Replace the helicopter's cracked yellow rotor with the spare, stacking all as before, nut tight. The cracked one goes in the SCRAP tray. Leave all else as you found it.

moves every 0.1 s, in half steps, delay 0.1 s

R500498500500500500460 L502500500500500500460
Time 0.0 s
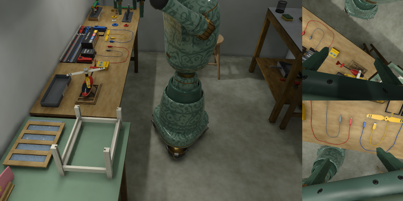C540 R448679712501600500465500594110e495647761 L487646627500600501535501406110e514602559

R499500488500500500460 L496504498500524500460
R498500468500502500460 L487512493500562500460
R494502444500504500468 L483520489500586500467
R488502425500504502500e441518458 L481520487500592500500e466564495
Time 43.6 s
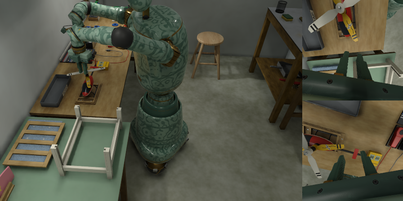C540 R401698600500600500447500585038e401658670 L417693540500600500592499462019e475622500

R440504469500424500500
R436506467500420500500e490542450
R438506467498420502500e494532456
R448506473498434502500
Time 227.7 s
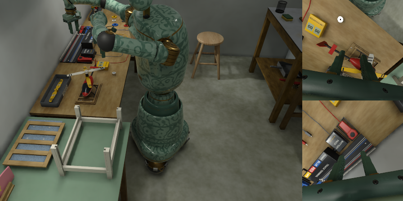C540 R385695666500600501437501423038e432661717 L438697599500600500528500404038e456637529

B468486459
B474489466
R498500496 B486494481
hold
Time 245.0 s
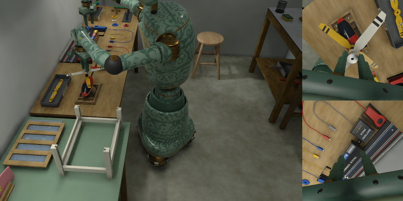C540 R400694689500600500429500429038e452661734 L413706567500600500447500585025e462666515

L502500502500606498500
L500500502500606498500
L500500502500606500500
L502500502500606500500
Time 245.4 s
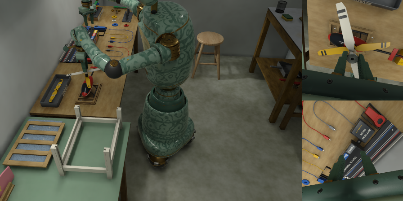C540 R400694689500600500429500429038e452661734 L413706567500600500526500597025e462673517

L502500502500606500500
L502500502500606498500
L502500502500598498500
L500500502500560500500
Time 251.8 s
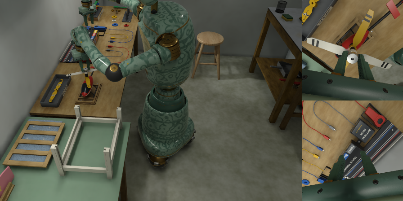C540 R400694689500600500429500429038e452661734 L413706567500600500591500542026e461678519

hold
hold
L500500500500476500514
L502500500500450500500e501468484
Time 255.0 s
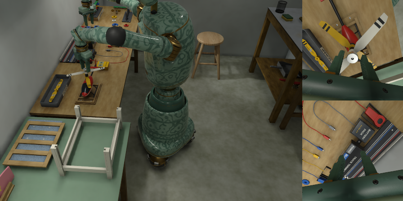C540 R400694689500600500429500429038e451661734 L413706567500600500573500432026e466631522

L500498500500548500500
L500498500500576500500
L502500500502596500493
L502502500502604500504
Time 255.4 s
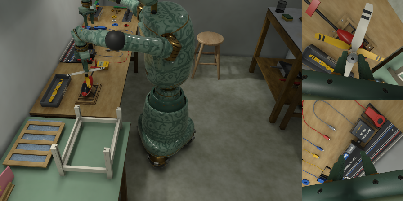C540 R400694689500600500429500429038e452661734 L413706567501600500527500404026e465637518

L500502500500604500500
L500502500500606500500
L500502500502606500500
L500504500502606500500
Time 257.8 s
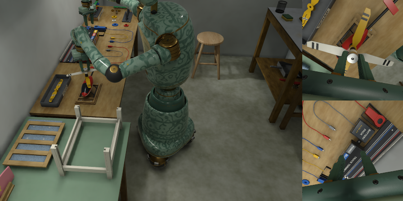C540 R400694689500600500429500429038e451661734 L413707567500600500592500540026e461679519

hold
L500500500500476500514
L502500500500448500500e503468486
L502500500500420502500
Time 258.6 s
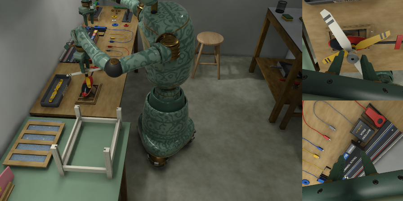C540 R400694689500600500429500429038e452661734 L413707567500600500515500599040e462667515

L502498500500388502500e502470494
L502498500500390500500
L502498500502390500500
L502498500500388502500
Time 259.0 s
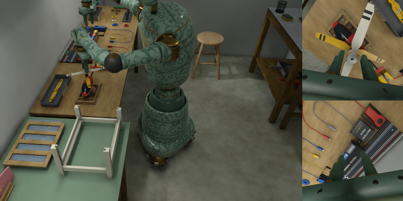C540 R400694689500600500429500429038e451661734 L413707567500600500434500576040e463659514

L502498500500388502500
L500498502500388500500
L502498500500388500500
L502498500500388500500
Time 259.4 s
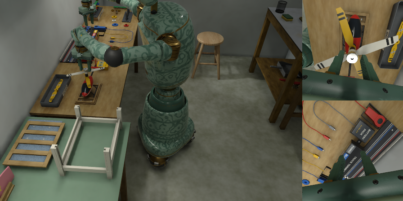C540 R400694689500600500429500429038e452661734 L413707567500600500400500499040e464651514

L502498500500390500500
L502498500500390502500
L502498500500388502500
L502498500500388500500
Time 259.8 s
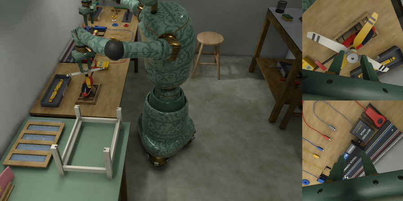C540 R400694689500600500429500429038e452661734 L413707567500600500436500423040e465642516

L500498502500388500500
L502498502500388500500
L502498500500388500500
L502498500500390500500
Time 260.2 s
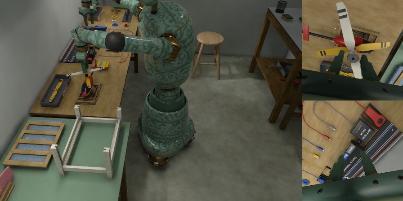C540 R400694689500600500429500429038e451661734 L413707567500600500517500401040e466634520

L502498500500388500500e503478514
L500498500500388502500e500494504
L500498500498396502500e502494502
L502498500500436500500
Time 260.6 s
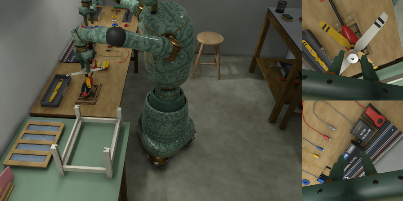C540 R400694689500600500429500429038e452661734 L413707567500600500585500447040e466631522

L502498500500480500500
hold
L500500500
L502500500500504500460
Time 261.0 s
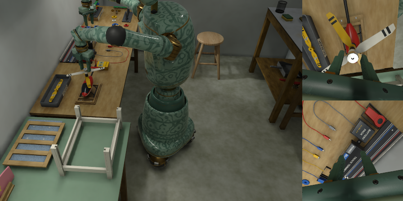C540 R400694689500600500429500429038e452661734 L413707567500600500589500455040e466631522

L502498500500524500500
L502498500500548500500
L500498500500574500500
L500500500500596500500
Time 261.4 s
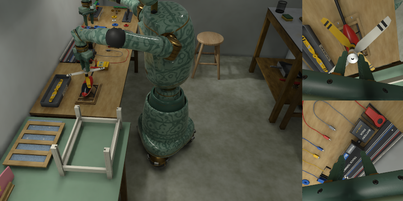C540 R400694689500600500429500429038e452661734 L413707567500600500568500427026e466634520

L502502500502604500500
L502502500502604500500
L500504500500606500500
L500502500500606500500
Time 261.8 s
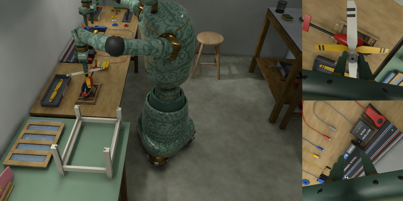C540 R400694689500600500429500429038e452661734 L413707567500600500494500400026e465643516

L500502498500604498500
L500502498500606498500
L500502500500606500500
L500502500500604500500
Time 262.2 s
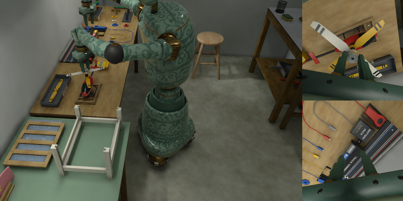C540 R400694689500600500429500429038e452661734 L413707567500600500423500436026e464651514

L500502500500606498500
L500502498500606498500
L500502498500606500500
L500502500500606500500
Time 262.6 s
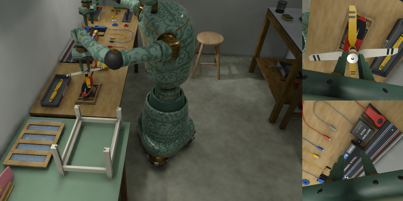C540 R400694689500600500429500429038e452661734 L413707567500600500401500512026e463658514

L500502500500606500500
L500502500500604500500
L500502500498606500500
L500502500498606500500
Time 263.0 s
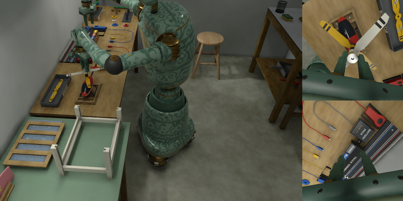C540 R400694689500600500429500429038e452661734 L413707567500600500441500581026e462666515

L500502500498606500500
L500502500498606498500
L500502500498606498500
L500502500500598500500
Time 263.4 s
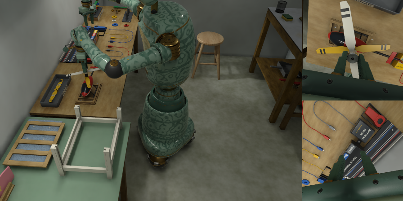C540 R400694689500600500429500429038e452661734 L413707567500600500518500598026e462672517

L500502500500562500500
hold
hold
L502500498
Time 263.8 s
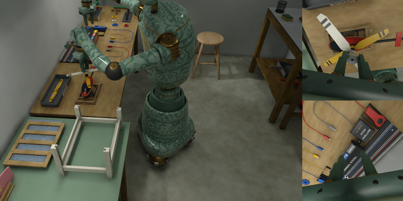C540 R400694689500600500429500429038e452661734 L413707567500600501544499590025e462675518

L502500498498504500500
L502500498498516500500
L502500498498528500500e498498498
L500500498500534500500e500494496
L500500498500532500500
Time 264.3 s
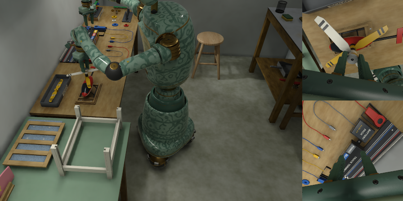C540 R400694689500600500429500429038e452661734 L413707567500600500555500583025e462674517

L502500498498522500500e500496498
hold
hold
hold
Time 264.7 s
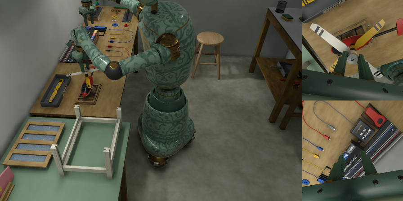C540 R400694689500600500429500429038e451661734 L413707567500600500565500576026e462674517

L500500500500502500519
hold
hold
L502500500
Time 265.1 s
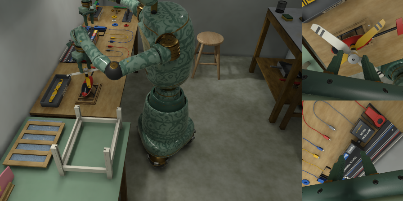C540 R400694689500600500429500429038e451661734 L413707567500600500566500576045e461674517

L502494500
L502472500
L504446498500498500500
L513422487500490500500
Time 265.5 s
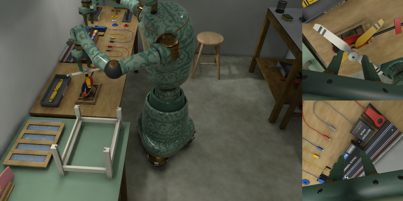C540 R400694689500600500429500429038e451661734 L413701567500600500565500576045e461669517

L524410472500480500500e520406469
L539414457500468500500e537408453
L547426451500462500500e549422448
L541444455500466500500
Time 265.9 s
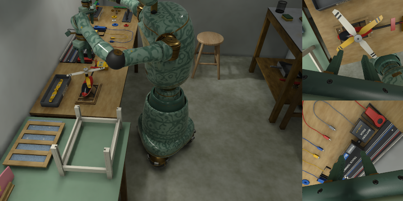C540 R400694689500600500429500429038e452661734 L421683558500600500547500588045e468650507

L532462468500474500500
L517480483500486498500
L506494494500496498500
hold
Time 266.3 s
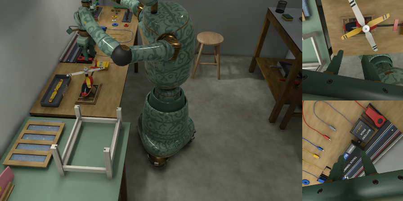C540 R400694689500600500429500429038e452661734 L425678554500600500536500593045e473645503

hold
hold
hold
hold
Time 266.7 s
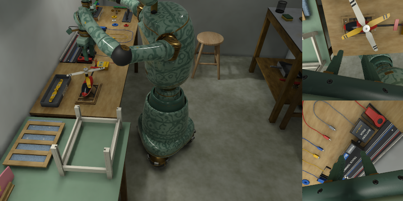C540 R400694689500600500429500429038e452661734 L425678554500600500536500593045e473645503

hold
hold
hold
hold
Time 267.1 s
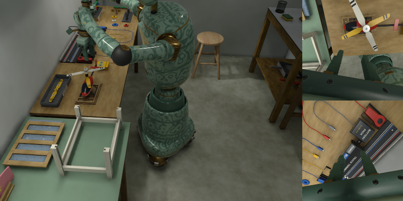C540 R400694689500600500429500429038e452661734 L425678554500600500536500593045e473645503

done
